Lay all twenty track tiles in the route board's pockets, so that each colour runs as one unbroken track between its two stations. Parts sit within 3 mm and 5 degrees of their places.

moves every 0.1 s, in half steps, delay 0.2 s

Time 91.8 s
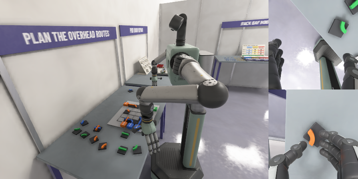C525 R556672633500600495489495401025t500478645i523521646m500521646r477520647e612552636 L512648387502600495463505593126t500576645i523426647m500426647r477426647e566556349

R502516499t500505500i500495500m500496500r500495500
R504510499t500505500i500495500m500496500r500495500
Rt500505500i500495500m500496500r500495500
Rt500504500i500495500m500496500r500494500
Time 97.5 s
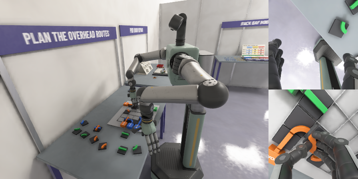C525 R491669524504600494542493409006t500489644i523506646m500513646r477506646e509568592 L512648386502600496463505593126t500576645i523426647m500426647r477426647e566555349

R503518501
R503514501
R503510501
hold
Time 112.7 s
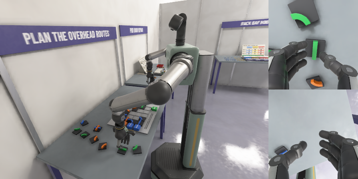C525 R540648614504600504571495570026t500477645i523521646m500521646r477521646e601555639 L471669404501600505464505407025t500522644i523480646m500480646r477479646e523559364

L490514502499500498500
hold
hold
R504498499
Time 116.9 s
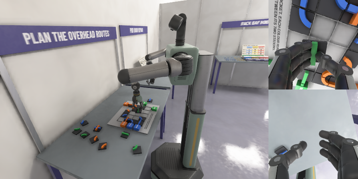C525 R540648615504600503571495570026t500477645i523521646m500521646r477521646e601555639 L502665506505600499403505524006t500513644i523489646m500489646r477489646e485564444

L509506522
L504500505503504501500
hold
hold
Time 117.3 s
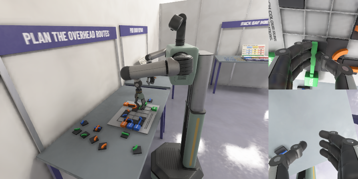C525 R541648615504600503571495570026t500477645i523521646m500521646r477521646e601556639 L505667517505600498407505537006t500513644i523489646m500489646r477489646e486564453

L501498497
hold
L501498497
L500498496
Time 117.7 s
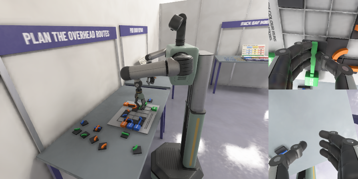C525 R540648615504600503571495570026t500477645i523521646m500521646r477521646e601556639 L505667516505600498408505538006t500513644i523489646m500489646r477489646e486564453

hold
hold
hold
L502516499500498500500
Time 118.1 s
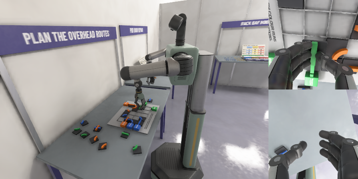C525 R541648614504600503571495570026t500477645i523521646m500521646r477521646e601556639 L505667516505600498408505538006t500513644i523489646m500489646r477489646e486564453

L502532499
L503532497
L501520497
L502514499
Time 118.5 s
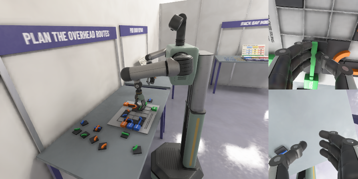C525 R541648615504600503571495570026t500477645i523521646m500521646r477521646e601556639 L505671516505600498407505537006t500513644i523489646m500489646r477489646e487568453

L502512499
hold
hold
Lt500485494i500508497m500509497r500509497
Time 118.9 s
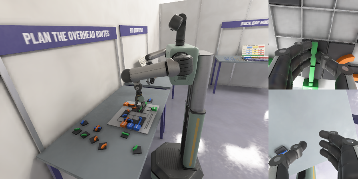C525 R541648614504600503571495570026t500477645i523521646m500521646r477521646e601556639 L505674516505600498407505537006t500513643i523489646m500489646r477489646e487569454

Lt500495498i500503499m500503499r500503499
Lt500501500i500499500m500499500r500499500
hold
Lt500501500i500499500m500499500r500499500
Lt500501500
L503500497t500503500i500497500m500497500r500497500
Lt500508501i500492500m500492500r500492500
Lt500511501
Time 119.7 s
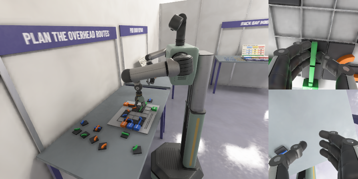C525 R541648615504600503571495570026t500477645i523521646m500521646r477521646e601556639 L505674516504600498407505537011t500515643i523487646m500487646r477487646e487569454

L501500497t500512501
L499492498t500511502
L499476498t500509502
L499466487t500502501
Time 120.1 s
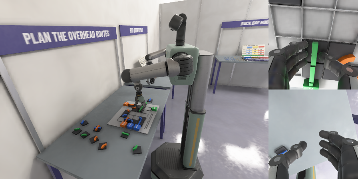C525 R541648615504600503571495570026t500477645i523521646m500521646r477521646e601556639 L505674516504600498407505537028t500525644i523479646m500479647r477479647e487569454

L497466467500502500500t500496500
L496474437500504500500
L492482404500508500500
L489490386500510500500t500497500
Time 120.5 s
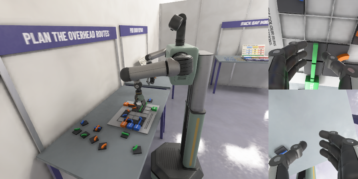C525 R541648615504600503571495570026t500477645i523521646m500521646r477521646e601556639 L504667507504600498408505539028t500525645i523479646m500479647r477479647e485564446

L487494382500510500500
L490498383499508498500t500499500e508480396
L489500382499508498500e516478394
L487498382500510500500
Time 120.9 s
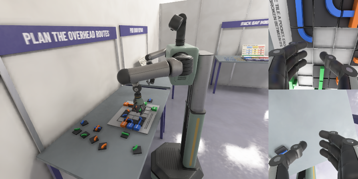C525 R540648614504600503571495570026t500477645i523521646m500521646r477521646e601556639 L502666485504600498411505545026t500523645i523479646m500479647r477479647e485560423

L489498382500510500500
L490500383500510500500
L489500382500510500500
L489500382499510498500
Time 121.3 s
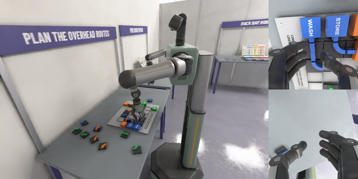C525 R541648614504600503571495570026t500477645i523521646m500521646r477521646e601556639 L498666460504600498414505551026t500523645i523479646m500479647r477479647e493557398

L490498383499508498500
L490500385498508501500
L488502384498510501500e580498414
L488504384500510500500
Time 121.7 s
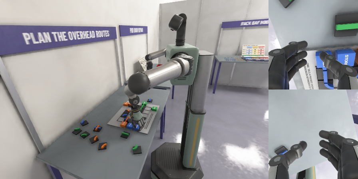C525 R541648614504600503571495570026t500477645i523521646m500521646r477521646e601556639 L496666434504600497418505557026t500523645i523479646m500479647r477479647e508554376

L490508383500510500500e587510433
L490512400500508500500e569512453
L494514427498506501500
L496510458
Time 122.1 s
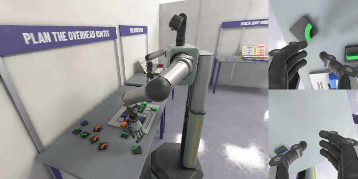C525 R541648614504600504571495570026t500477645i523521646m500521646r477521646e601556639 L493668410504600497422505562026t500523645i523479646m500479647r477479647e525556362

L498504486
L500500500500500500500
hold
hold
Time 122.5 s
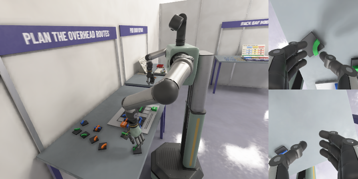C525 R540648614504600503571495570026t500477645i523521646m500521646r477521646e601556639 L492669405504600497423505564026t500523645i523479646m500479647r477479647e528556360

hold
hold
hold
L503500501
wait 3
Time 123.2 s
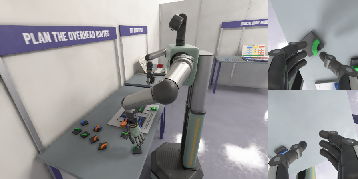C525 R540648614504600504571495570026t500477645i523521646m500521646r477521646e601556639 L492670405504600497423505564026t500523645i523479646m500479647r477479647e528556360

L497514499t500496500i500503500m500503500r500503500
L495530498t500495500i500505500m500505500r500505500
L499530496t500495500
L499524498t500495500i500505500m500505500r500505500
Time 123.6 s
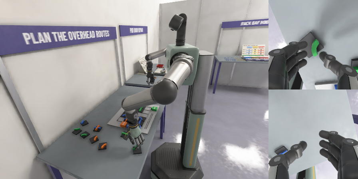C525 R541648614504600504571495570026t500477645i523521646m500521646r477521646e601556639 L492673405504600497423505564022t500520645i523481646m500481647r477481647e526557361

L502516499t500495500i500505500m500505500r500505500
L502510499t500495500i500505500m500505500r500505500
Lt500495500i500505500m500501500r500505500
Lt500495500i500505500r500505500
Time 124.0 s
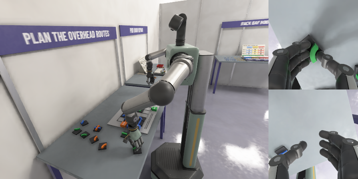C525 R541648614504600503571495570026t500477645i523521646m500521646r477521646e601556639 L491677405504600497423505564012t500514645i523488647m500485647r477488647e525559362

Lt500496500i500505500m500500499r500505500
Lt500501500i500505500r500505500
Li500502500r500505500
Lt500492497i500504498m500506498r500504498
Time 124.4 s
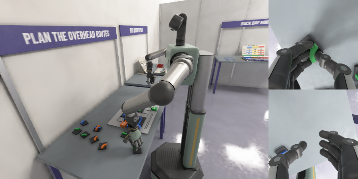C525 R540648614504600503571495570026t500477645i523521646m500521646r477521646e601556639 L491677405504600497423505564010t500512645i523492647m500484647r477492647e525559362

Lt500483493i500507496m500510497r500506496
Lt500477488i500511494m500513495r500509494
Lt500479489m500512496r500510495
Lm500513495
hold
